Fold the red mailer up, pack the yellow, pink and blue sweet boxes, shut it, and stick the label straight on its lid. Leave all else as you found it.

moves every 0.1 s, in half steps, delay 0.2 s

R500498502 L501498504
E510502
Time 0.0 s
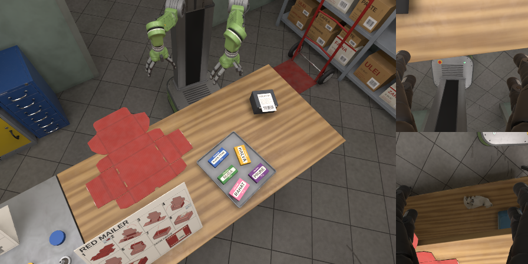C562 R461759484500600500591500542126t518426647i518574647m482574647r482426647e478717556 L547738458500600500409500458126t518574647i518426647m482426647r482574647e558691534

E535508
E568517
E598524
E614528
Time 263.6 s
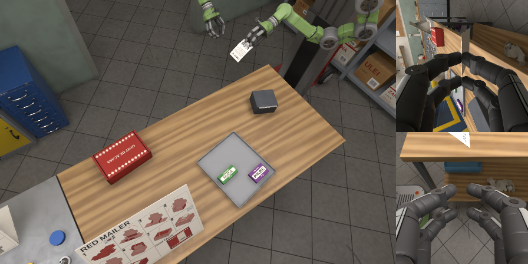C562 R541749544545564438419500441011t518486646i518514647m482514647r482486647e589700597 L582741520428543446534590525000t518505646i518493646m482494647r482506646e699739534

B503476531
B504471537
B504466543
B505462549
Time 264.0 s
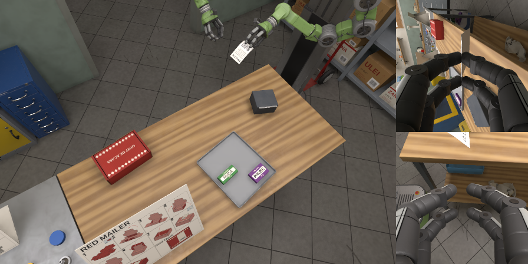C562 R539749538550564442424500435011t518486646i518514647m482514647r482486647e583700595 L582741517432543440532591528000t518505646i518493646m482494647r482506646e697738539

B506458556
B506454561
B507451565
B508448569
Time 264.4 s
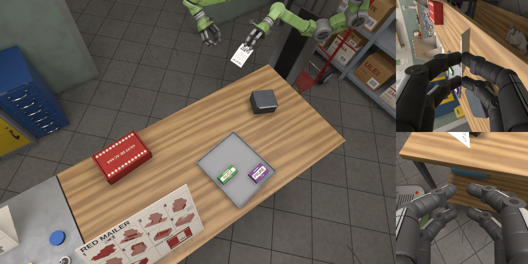C562 R535749524560564452437500422011t518486646i518514647m482514647r482486647e567700587 L581741511444543429527590533000t518505646i518493646m482494647r482506646e689738555

B509445572
B509442576
B509441579
B509440580
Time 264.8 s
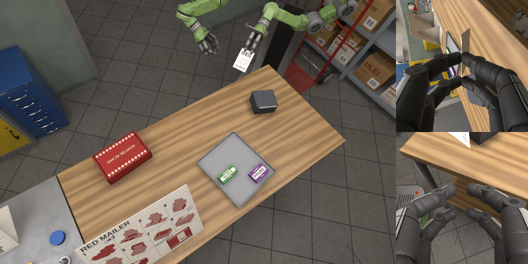C562 R534749506569564466456500410011t518486646i518514647m482514647r482486647e551700575 L581741504461543419519590538000t518505646i518493646m482494647r482506646e678738569

B510439581
B510438582
B510438582
B509439580
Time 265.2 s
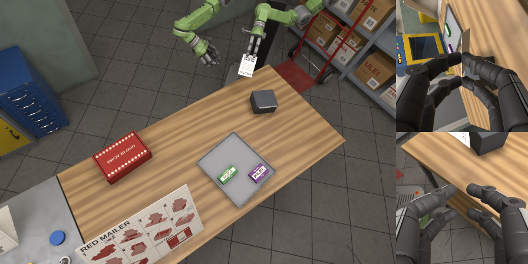C562 R536749488574564481476500403011t518486646i518514647m482514647r482486647e540700562 L583741497479542412510591541000t518505646i518493646m482494647r482506646e666738580

B509440579
B509441578
B509443575
B509446571
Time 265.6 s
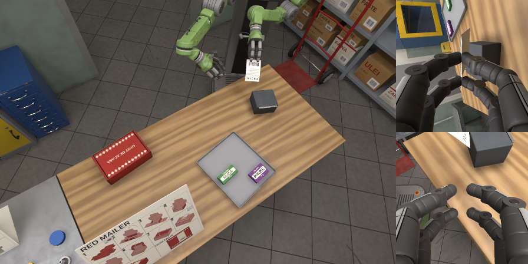C562 R544749470577564500500500400011t518486646i518514647m482514647r482486647e530700542 L587741489501543410500590543000t518505646i518493646m482494647r482506646e647738590

B508449567
B507452563
B506456558
B505460553
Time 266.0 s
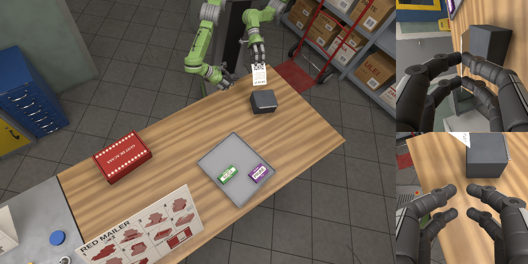C562 R554750455575564516521500402011t518486646i518514647m482514647r482486647e525700522 L592741483520543412491590542000t518505646i518493646m482494647r482506646e629738595

B504464547
B504469541
B503474535
B502479528
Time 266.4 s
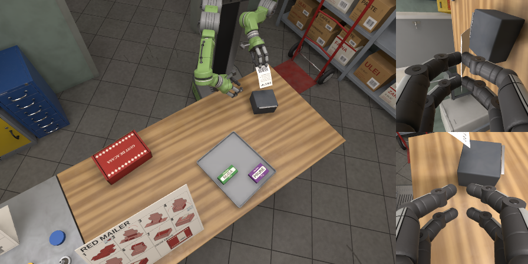C562 R563749446572564528536500407011t518486646i518514647m482514647r482486647e524700507 L597741480533543416485590540000t518505646i518493646m482494647r482506646e615739596

B502484521
B501489514
B500495507
B500498502
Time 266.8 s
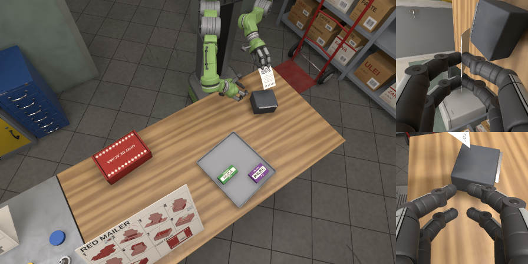C562 R568749442569564533543500410011t518486646i518514647m482514647r482486647e525700499 L599741478540543419482590539000t518505646i518493646m482494647r482506646e608739595

Lt500490495i500516492r500486493 B500497500
B500492501
B499488502
B499484502
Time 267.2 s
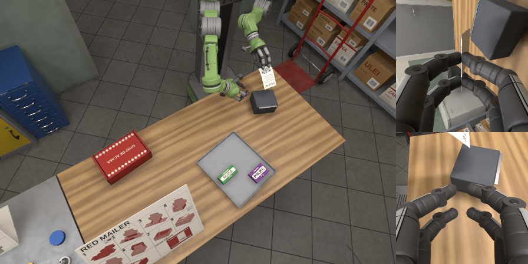C562 R569749442569564534544500410011t518486646i518514647m482514647r482486647e524700498 L599741478540543419481590538000t518505646i518494646m482494647r482506646e606739595

B499481502
B499477503
B498474504
B498471504
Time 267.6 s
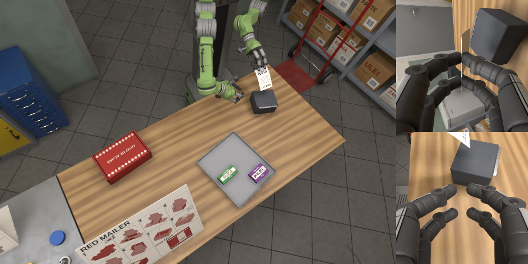C562 R562749439569564534545500410011t518486646i518514647m482514647r482486647e519700495 L593741475541543419481590538000t518505646i518494646m482494647r482506646e600738593

B498467505
B498464505
B498461506
B498458506
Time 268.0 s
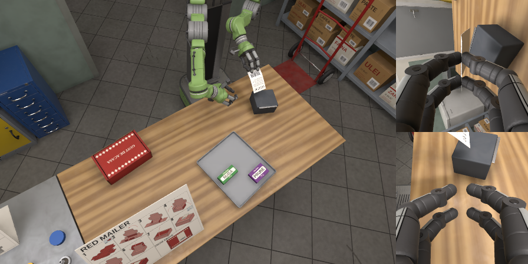C562 R553749434568564535546500411011t518486646i518514647m482514647r482486647e509700490 L583741471542543420480590538000t518505646i518494646m482494647r482506646e589738588

B497455507
B497453507
B497451507
B497448507
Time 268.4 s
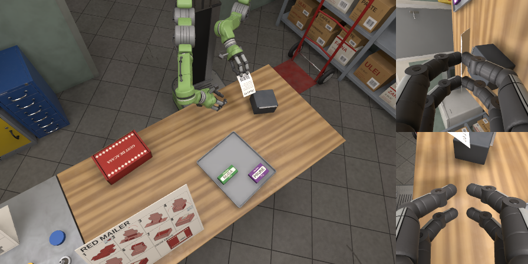C562 R539749426567564537548500412011t518486646i518514647m482514647r482486647e494700482 L568741464544543421480590538000t518505646i518494646m482494647r482506646e572738582

B497446508
B497444508
B497442508
B497441508
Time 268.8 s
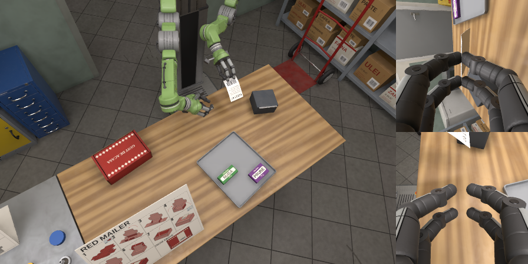C562 R519749416566564538550500413011t518486646i518514647m482514647r482486647e471700468 L547741454546543422479590537000t518505646i518494646m482494647r482506646e546738571

B497439509
B496438509
B496437509
B496436509
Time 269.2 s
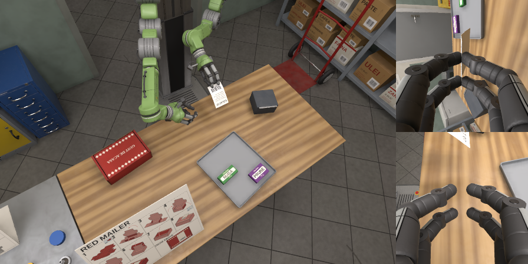C562 R502749406566564540552500414011t518486646i518514647m482514647r482486647e456700459 L530741445548543423478590537000t518505646i518494646m482494647r482506646e529738563

B497436510
B497436510
B497435509
B496435509
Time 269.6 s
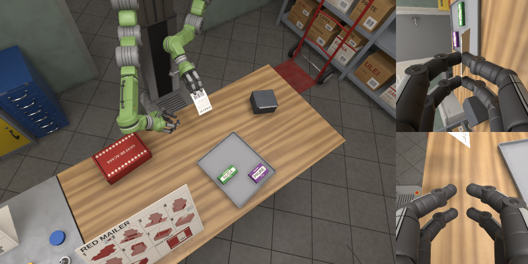C562 R480749392564564542554500416011t518486646i518514647m482514647r482486647e429700442 L506741431550543425477591536000t518505646i518494646m482494647r482506646e499738548

B496436509
B496437509
B497437509
B497439509
